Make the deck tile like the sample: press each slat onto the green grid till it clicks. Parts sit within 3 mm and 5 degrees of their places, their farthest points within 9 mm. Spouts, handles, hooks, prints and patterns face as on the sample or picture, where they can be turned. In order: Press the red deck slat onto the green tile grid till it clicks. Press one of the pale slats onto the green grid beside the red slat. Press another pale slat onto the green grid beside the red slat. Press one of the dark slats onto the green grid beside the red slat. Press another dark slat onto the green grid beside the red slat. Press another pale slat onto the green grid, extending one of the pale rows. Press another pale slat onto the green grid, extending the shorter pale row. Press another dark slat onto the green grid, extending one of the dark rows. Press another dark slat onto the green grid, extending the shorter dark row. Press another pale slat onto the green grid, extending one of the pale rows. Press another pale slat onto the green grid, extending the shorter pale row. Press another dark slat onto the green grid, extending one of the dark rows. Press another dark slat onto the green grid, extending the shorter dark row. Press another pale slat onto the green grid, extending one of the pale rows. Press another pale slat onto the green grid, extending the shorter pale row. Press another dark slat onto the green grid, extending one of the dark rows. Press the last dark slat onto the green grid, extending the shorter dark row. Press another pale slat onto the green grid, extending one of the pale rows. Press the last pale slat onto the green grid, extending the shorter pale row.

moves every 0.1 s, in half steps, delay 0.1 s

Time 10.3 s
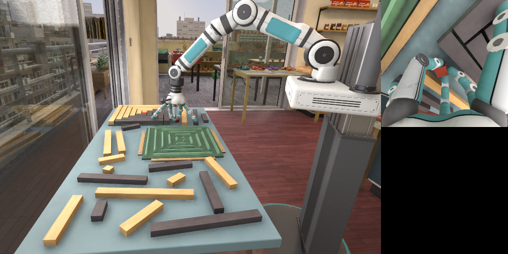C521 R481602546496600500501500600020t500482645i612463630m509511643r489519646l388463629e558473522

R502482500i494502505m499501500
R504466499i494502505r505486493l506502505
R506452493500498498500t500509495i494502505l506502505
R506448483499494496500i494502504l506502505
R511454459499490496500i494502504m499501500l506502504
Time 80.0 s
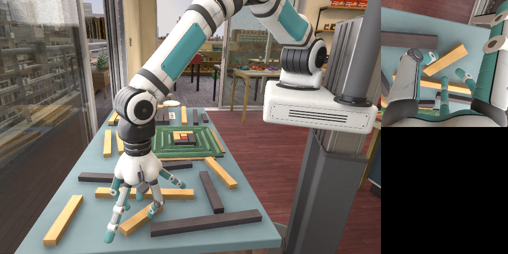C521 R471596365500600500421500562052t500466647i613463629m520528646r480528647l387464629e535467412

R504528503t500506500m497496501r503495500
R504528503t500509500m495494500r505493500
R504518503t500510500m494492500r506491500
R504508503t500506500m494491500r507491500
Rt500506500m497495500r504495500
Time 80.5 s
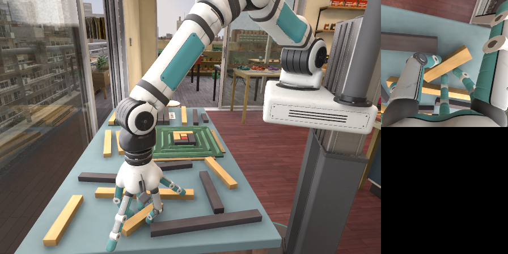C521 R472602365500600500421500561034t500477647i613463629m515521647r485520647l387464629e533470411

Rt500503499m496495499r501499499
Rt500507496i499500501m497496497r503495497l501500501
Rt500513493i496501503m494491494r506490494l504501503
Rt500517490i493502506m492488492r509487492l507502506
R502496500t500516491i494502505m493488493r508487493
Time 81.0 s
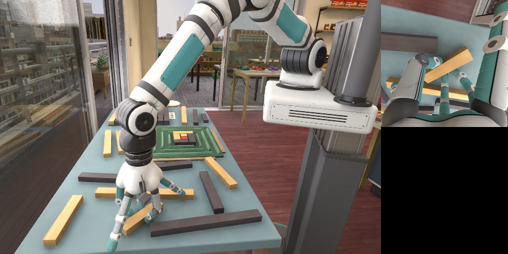C521 R472602365500600500421500561026t500479646i610464632m511518646r488517646l390465632e533471411

R502490500i494502505m495488494r506488493l506502505
R502476500i494502505l506502505
R504464503i494502505r504487493l506502505
R504454509500498500500i494502504m496488494r504487494l506502504
R504452521500496500500i497501502l503501502
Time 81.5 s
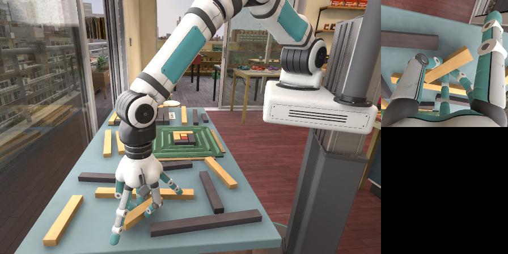C521 R472597366500600500421500561024t500480646i601467639m510517646r490517646l399467639e534468411

R503456546500492500500
R506466571500486500500i498501501m497488494r504487493l502500501
R508478590500482500500
R510490598500482500500i497501502m497487494r503486493
R509496602500482500500i497501502l502501501
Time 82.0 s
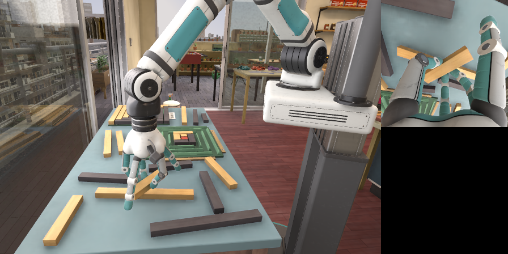C521 R473588383500600500414500551024t500479646i597468642m511517646r490517646l403468642e537457420

R509498602502480500500
R508498600502480500500m498488495r502487494l503501501
R508498600502482500500
R509498602500482500500l503501502
R509498602500480500500r502486494l504501502
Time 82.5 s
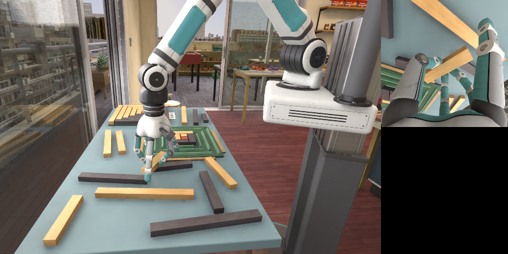C521 R474588410499600500406500534024t500479646i594469643m511517646r489516646l407470643e538449434

R510498600502480500500
R510496600502482498500
R510498600502482498500t500517491m499487495
R507498602500482500500
R507498602500480500500
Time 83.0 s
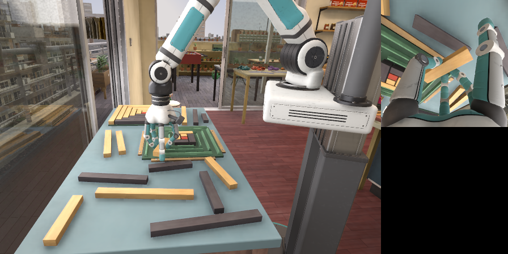C521 R476588438500600500401500517024t500479646i594469643m511517646r489516646l410471645e538445447

R509498602502480500500
R510498600502482500500
R510498600502482500500
R508500598502482500500m500487495r501486494
R507504593500482500500
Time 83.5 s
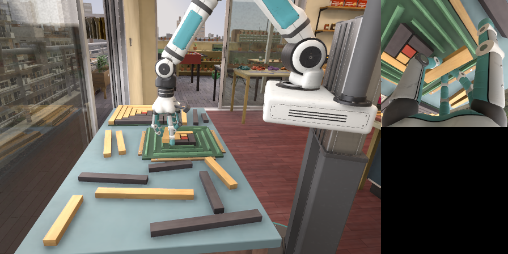C521 R478588466500600500400500498024t500479646i594469643m511516646r489516646l411471645e539444460

R507512575500486500500
R505520552502490500500
R505524526
R504522509
R502518502
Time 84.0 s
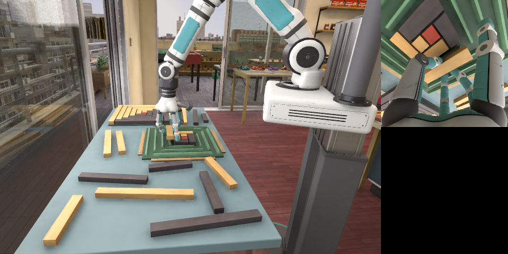C521 R479593481500600500401500489024t500479647i594469643m511516646r489516646l411471645e537447469

R502512500r500486494
R502504500
hold
hold
R504502501t500509496m500494498r501493498
R506506499500498500500t500501500m500499500r501500500
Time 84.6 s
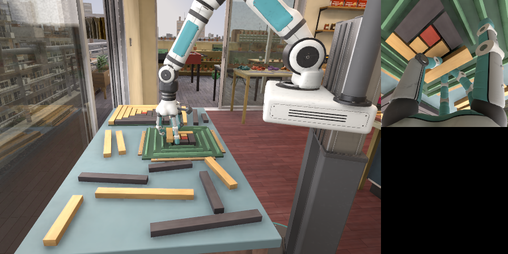C521 R479596481500600501401500489025t500479647i594469643m511516646r488516646l411471645e535448470

Rt500499500m501500500r499500500
Rm501500500r499500500
Rt500498500m501500499r498500499
Rt500498500m501500499
R500496500t500494500i501500499m504503499r496503499l498500499
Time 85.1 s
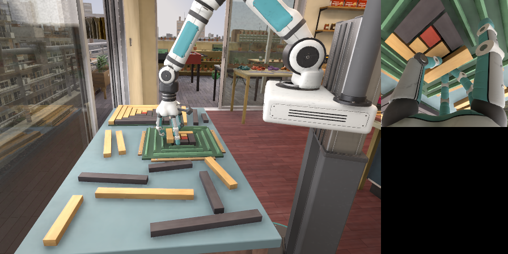C521 R479596481500600501401500488028t500478646i594469643m512518646r488519646l411471645e535449470

R494492499t500489501i510497494m507507500r493507500l488496493
R478490497t500488500i511497492m508509500r492509500l487496492
R468494497t500493500i511496492m505507501r495507501l485495490
R470500498t500498500i510497492r498503501l488496491
R478504499i508497493l491497493
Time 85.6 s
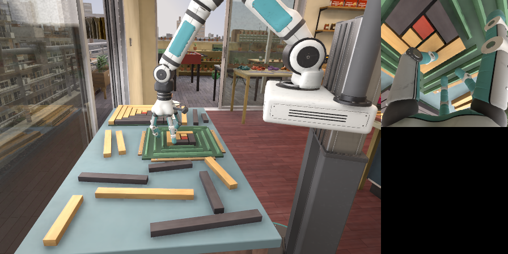C521 R474595480500600501401500488052t500465647i605466635m520527646r480527646l396466636e533450469

R490512500l494498495
R500522502i503499497
R502538502l498499498
R500552502t500500501
R498552502
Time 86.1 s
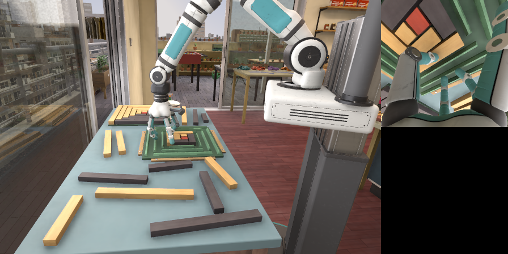C521 R472597480503600501401503488051t500468644i612463629m520527647r480527647l388463630e530453469

R496548501498500508500t500497505
hold
Rt500496507
Rt500495507
R496538499t500495508
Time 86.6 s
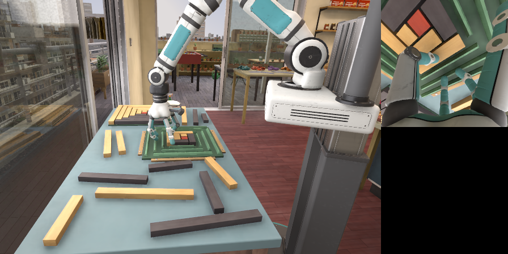C521 R472598480505600501401506488050t500469643i612463629m520527647r480527647l388463629e529455469

R496530499t500494508
R498514500
R500498502t500495505
R507482508t500495503
R515468517t500496501
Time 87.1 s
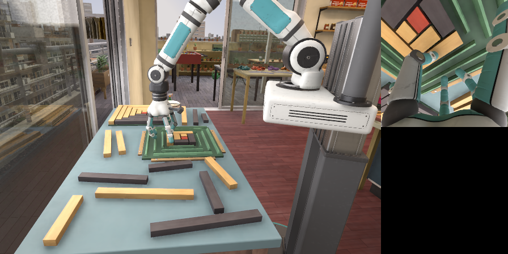C521 R471596480503600501401503488053t500464651i612463629m520527647r480527647l388463629e531453469

R529464539t500501497
R543472560499502504500t500503496
R552486576t500503497
R554494585t500502498
R555498587500502500500
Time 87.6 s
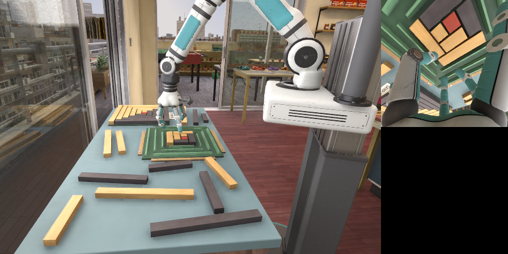C521 R481589494500600500401500489052t500465647i612463629m520528647r480527647l388463629e539446474

R557500588
R560500586
R558500586
R556500585502502500500
R558500586
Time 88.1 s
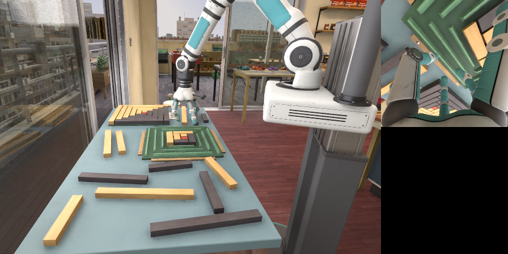C521 R496589518499600499401499490052t500466647i612463629m520528647r480527647l388463629e547444486

R558498586500502498500
R556498585500502498500
R556500585
R558500586502502500500
R556502583
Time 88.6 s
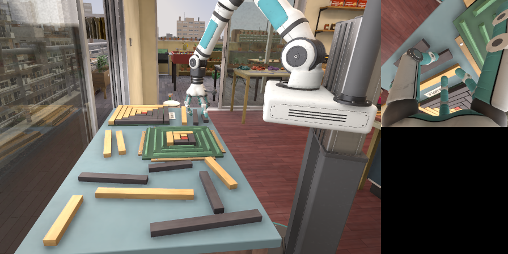C521 R513589545499600500400499492052t500466647i612463629m520528647r480527647l387463629e556445500

R551504578
R542510562500502498500
R530516543
R516518522
R507518506
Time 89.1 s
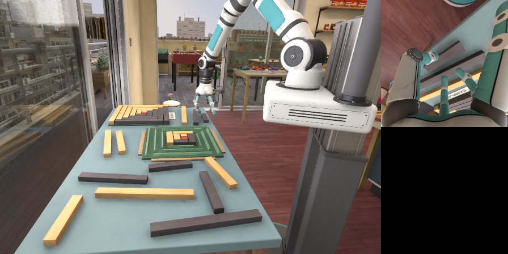C521 R522593560500600499400500493052t500466647i612463629m520528647r480527647l387463629e559450509

R500514500502500500500
R500510498
hold
hold
hold
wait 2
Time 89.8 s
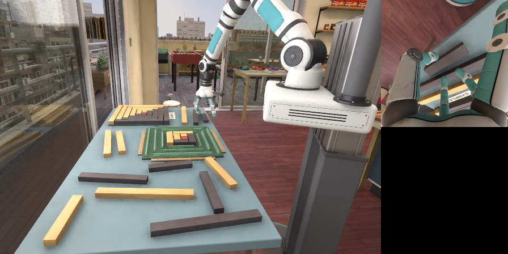C521 R522595560500600500400500493052t500466647i612463629m520528647r480527647l387463629e558451510

R500500498
hold
R500498498
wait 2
R500514498t500502500m499498500r502498500
R500530498t500505500m497496500r504495500
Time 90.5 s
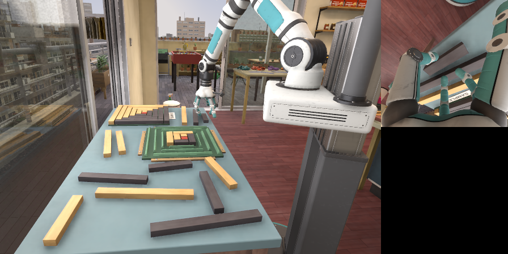C521 R522597559500600500400500493051t500467647i612463629m520527647r480527647l387463629e558452511

R500530498t500508500m495493500r505493500
R500520498t500510500m493491500r506492500
R502508498t500511500m493491500r505494500
Rt500505500m496495500r504496500
Rt500501499r501499499
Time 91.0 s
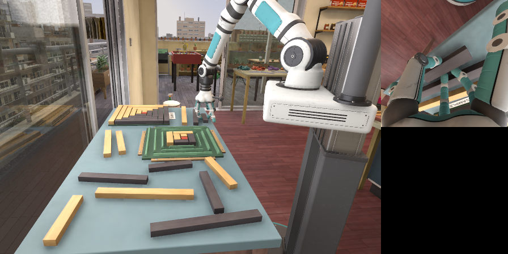C521 R522602559500600500400500493029t500478647i612463629m513518648r487519647l387463629e556455513

Rt500506496i499501502m497494496r503494496l502501502
Rt500513493i495502504m494490494r506490494l506502505
Rt500517491i494502505m492488492r507488493
R500496498i494502505m493489493l506502505
R500490498i494502505l506502505
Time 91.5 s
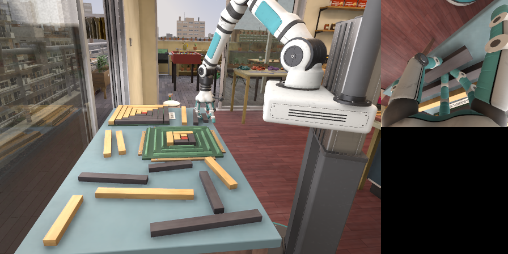C521 R522602559500600500400500493024t500479646i607465634m510517646r489517646l393465634e556455513

R502478498i494502505m496488494l506502505
R502466498500502500500i494502504r505488494l506502504
R499456494500504500500i494502504l506502504
R495452483500508500500i493502504r504488494l506502504
R490456461500516500500i493502504m497488494l507502504
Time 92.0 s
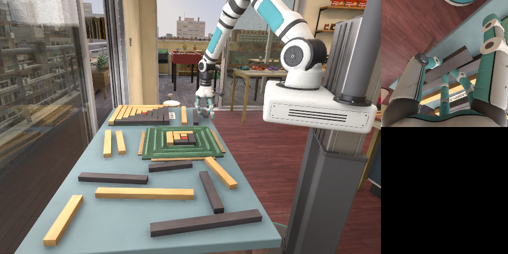C521 R521593558500600500400500496024t500479646i598468640m510517646r489517645l402468641e559449508

R484466439500526500500i493502504
R479480424500534500500i494502503r503488494
R476490419500536500500l504501502
R476496417500538500500
R477500415500538502500
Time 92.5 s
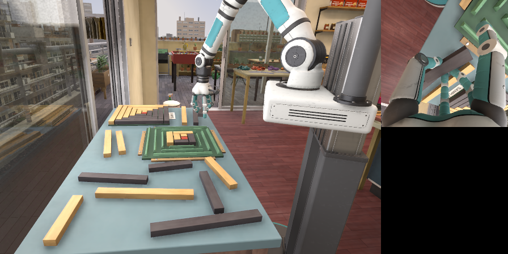C521 R516588538500600501404500527024t500479646i590471645m511516646r489516645l409470644e557442496

R477500415500538502500
R477498415498538500500m498488494r502487494l501501500
R476498417498538500500
R477498415498538502500
R477498415500538502500
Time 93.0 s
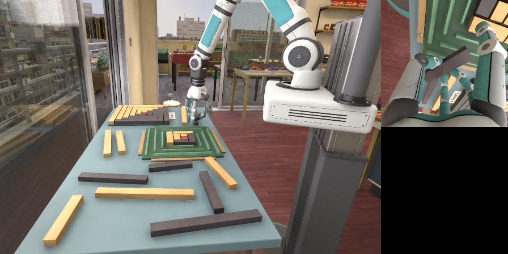C521 R509588514500600501420500560024t500479646i590471645m511516645r488516645l411471645e554439485

R476498417500538500500
R476498417498538500500m499487495
R476500417498538502500
R476498417500538502500
R478498418500538502500r501487495
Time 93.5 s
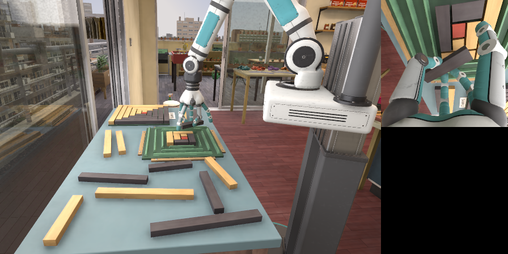C521 R502588494500600501443499582024t500479646i590471645m511516646r489516645l411471645e551437476

R478498418498538502500
R476498417498540500500
R476502419498538500500
R479506424498536502500
R484512439500528502500
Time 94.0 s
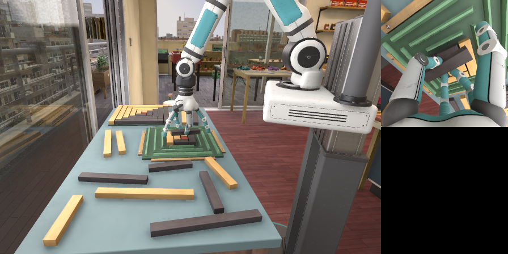C521 R495589469500600501479499598025t500479646i590471645m511516646r488516646l411471645e546438463

R490518459500520500500
R496524481t500517491m500487495r501486494
R501524494498504502500
R502518500
R504512503
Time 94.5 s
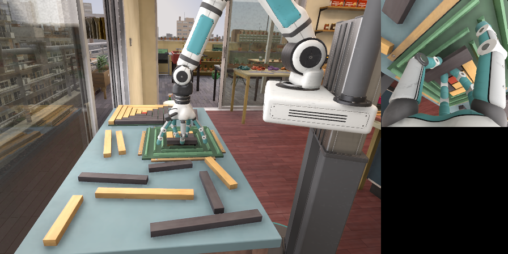C521 R493594463500600500489500599025t500479646i590471645m511516646r488516646l411471645e542441460

hold
hold
R502498500
hold
Rt500517490m501487494r500487494
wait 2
R504498503
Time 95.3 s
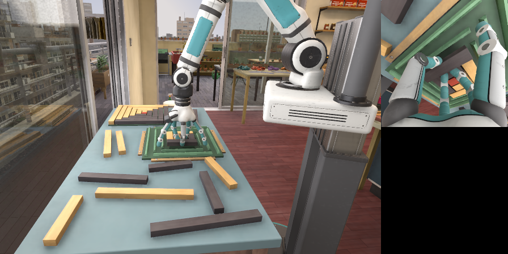C521 R493596463500600500489500599024t500478646i590471645m512515646r488515646l411471645e540443460

hold
Rm501488496r499487495
hold
hold
R501502504t500509496m500494498r500494498
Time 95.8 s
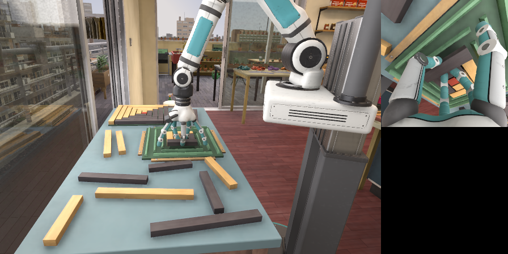C521 R494596463500600500489500599025t500478646i590471645m512515646r488515646l411471645e540442460

R501504506t500499500m500500499r501500500
R503504505r500500499
Rm501501500r499500500
Rt500500499r498501500
R502498500m502502500r498501500
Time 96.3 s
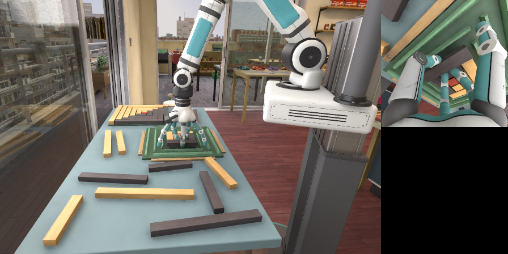C521 R493597464500600500489500599027t500475647i590471645m512516645r489516645l411471645e540443461

R502494498t500496499i501500499m504505500r495505500l498499499
R504490493t500492500i511496494m508510501r492510501l489496494
R505490478t500491500i513496492m507510501r493510501l484495491
R505494468t500495500i516495489m504507501l485495490
R504498470t500498500i513496490l488496491
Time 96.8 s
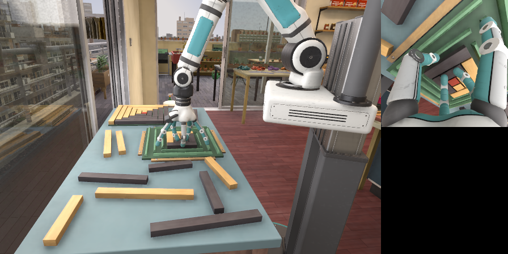C521 R494595461500600500489500599046t500468646i598468640m518524646r482524646l401468640e541442459

R505504478i510497493l492497493
R504514491i506498496l494498495
R502522498
R502534500
R504544499i501500499
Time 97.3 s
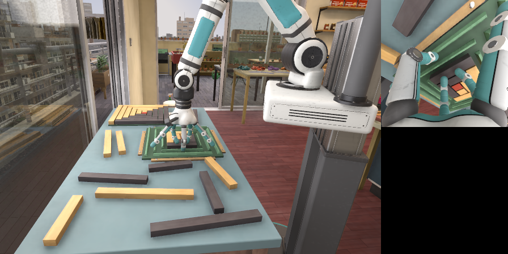C521 R494597456500600501489499599051t500466646i612464630m519527645r479527645l388463629e540443457

R505544497m502502503r502502503
Ri502499498m502504505r503503505
Rm502505506r503504506
Rm503506506r504505507
Rm503507507r504506507
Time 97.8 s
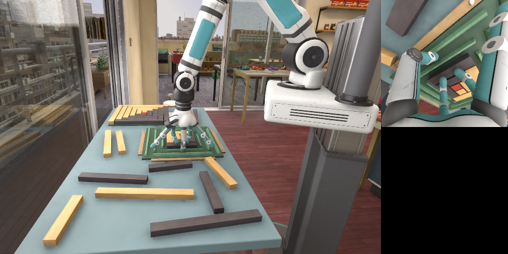C521 R494598457499600504489496599049t500466646i612464630m519524643r478525642l387463629e539444456

R505532495r504507507
R505524495m503508507r504507507
R505510497m504509506r504508506
R503494496m504509505r504508505
R498480489492498498500
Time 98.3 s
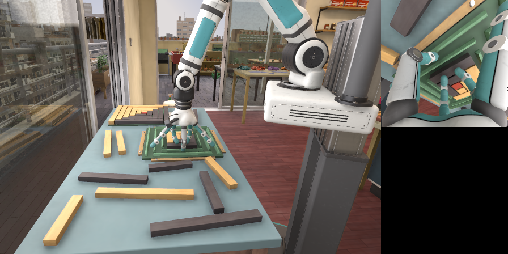C521 R494596456500600504489496599051t500466646i613463629m520526647r480526647l387463629e540443456

R492468478494496501500
R484466450496492501500m499497497r498497497
R477474424498490500500m497495496r497495496
R472488408500488500500m498495497r497495497
R471502406500486500500
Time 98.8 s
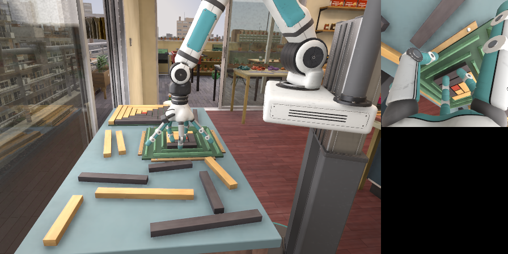C521 R490589443500600501483499599053t500466646i613463629m520529648r481529647l387463629e543441449

R477512424498488500500
R484516448498492502500
R493518474
R500518492
R502514500
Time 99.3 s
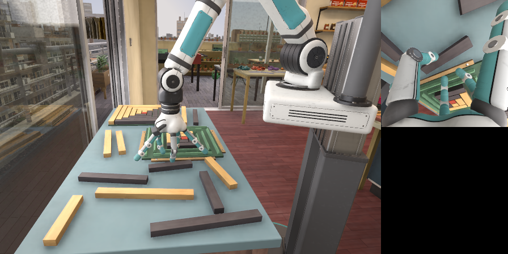C521 R485593427500600501475499597053t500466646i613463629m520528647r480527647l387463629e539445442

R502508502
R502504502
hold
hold
hold
R502514500t500503500m497496499r503496499
